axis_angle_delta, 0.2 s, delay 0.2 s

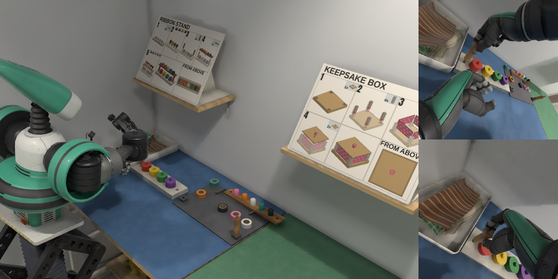R 600 153 109, 1 3 -100, 100 -7 1, 13, tips 15 32 124, 22 61 126, 6 60 125, -10 43 56, -22 42 51. L 460 106 90, -6 -97 -24, -96 -1 26, 22, tips 15 -28 124, 21 -66 126, 4 -66 125, -13 -66 122, -27 -68 109. Base. Camera -641 -1279 1165, 68 56 -47, 64 -77 1

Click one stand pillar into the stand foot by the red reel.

right position: 0.0 0.1 -0.2; rotation: 0.09 -0.99 0.11 0.4; gripper: 0.0; thumb: 0.1 3.0 -1.3; index: -0.2 -1.9 -0.7; middle: 0.0 -1.5 -0.8; ring: 0.0 0.0 -0.1; little: 0.1 -0.1 0.1
left position: 0.0 0.0 0.0; gripper: 2.2; index: 0.0 0.0 -0.1; middle: 0.0 -0.1 0.0; little: 0.0 0.0 0.0
base: 0.0 0.0 0.0
